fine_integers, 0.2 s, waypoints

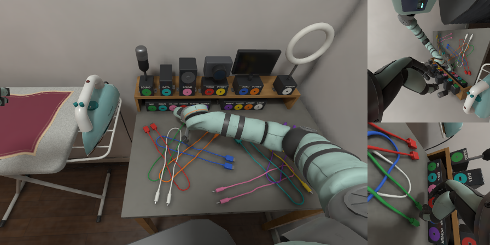R 554 -195 33, 27 -35 -90, 87 49 7, 10, tips 15 23 91, 15 56 92, 5 37 63. L 406 190 407, 64 -31 -70, 44 90 0, 20, tips 13 -23 105, 18 -55 105, 4 -56 105. Base. Head -19 46. Camera 120 -26 607, 57 -22 -79, -32 -95 3
55412,-19508,3338,13887,23219,-2388,1013,1457,2336,9078,1474,5560,9185,525,3658,6259,40615,18991,40658,5297,23024,-2253,2003,1289,-2302,10471,1770,-5548,10533,358,-5581,10539,0,0,0,-3319,8113

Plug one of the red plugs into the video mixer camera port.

55376,-19495,906,13881,23225,-2396,942,1450,2345,9100,1472,5571,9191,548,3623,6224,40623,18969,40656,5253,23081,-2237,2034,1281,-2272,10477,1767,-5551,10553,357,-5586,10542,20,0,0,-3251,8067
